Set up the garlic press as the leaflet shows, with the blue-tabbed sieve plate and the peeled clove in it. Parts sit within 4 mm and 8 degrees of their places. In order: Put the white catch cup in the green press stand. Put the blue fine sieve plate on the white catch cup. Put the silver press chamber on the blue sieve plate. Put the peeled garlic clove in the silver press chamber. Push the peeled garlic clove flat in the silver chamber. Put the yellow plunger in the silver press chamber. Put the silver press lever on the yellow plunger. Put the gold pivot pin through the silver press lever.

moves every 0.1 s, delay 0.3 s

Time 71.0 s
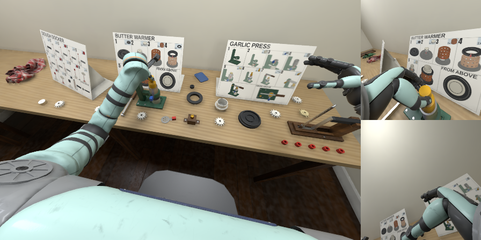C556 R580546317411509544543489590081t513490603i518589604m503590605e629569210 L460593376535584541576500435021t513479604i518444605m503445605e417598300

L499508499
L499506499
L499504499
L500502499
hold
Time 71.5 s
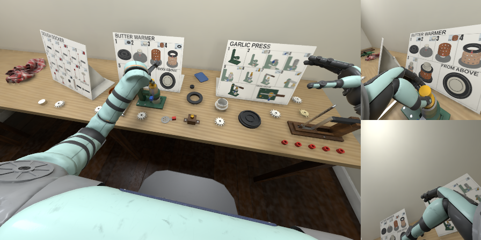C556 R580546317411509544543489590081t513490603i518589604m503590605e629568210 L460598376536583543576500435021t513479604i518444605m503445605e415600298

L499499499
hold
hold
Lt501487497i500509498m500504499
Lt500495499i500503499m500501499
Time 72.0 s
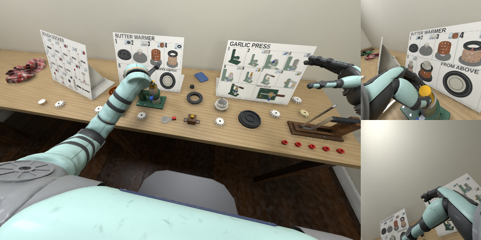C556 R580546317411509544543489590081t513490603i518589604m503590605e629568210 L460600376537583543576500435021t513479604i518444605m503445605e414601297

Lt500501500i500499500m500499500
Lt500501500m500499500
Lt500502500i500498500m500498500
Lt500502500i500498500m500497500
Lt500505500i500494500m500493500
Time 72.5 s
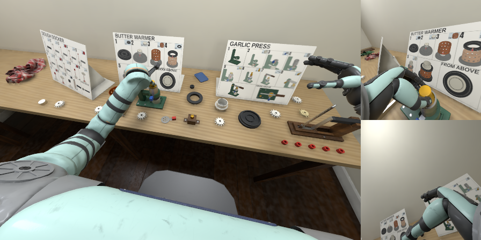C556 R580546317411509544543489590081t513490603i518589604m503590605e629568210 L460600376536583543576500435023t512480604i518443605m503444605e414601297

Lt500506500i500493500m500492500
hold
hold
hold
hold
